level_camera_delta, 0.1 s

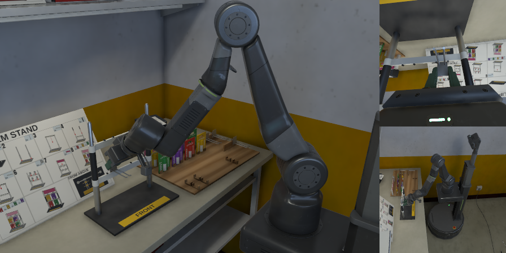R -233 538 985, -54 70 47, -66 0 -75, 25. Base. Camera 708, 0 38 92, 100 -1 0

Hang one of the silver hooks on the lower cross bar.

R500504500500500500475 B500500500
